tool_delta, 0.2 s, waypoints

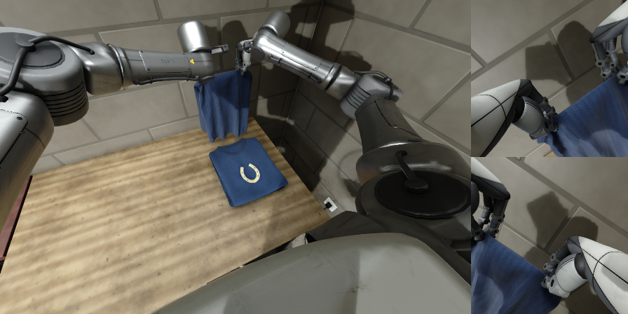R 22 354 748, -16 98 13, -45 -19 87, 1, tips 16 36 134, 26 52 135, 7 54 137, -11 52 131. L -127 354 685, 2 98 21, 33 19 -93, 1, tips 16 -36 135, 25 -52 135, 7 -55 137, -11 -52 131. Base. Head -24 52. Camera 729, 0 79 62, 100 0 0

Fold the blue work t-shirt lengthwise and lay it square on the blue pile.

R499500513498500500499t506545476i491476486m497484491r500499500 L500501513502500500499t507453475i491525486m497517491r500500500 B500500500 E500500
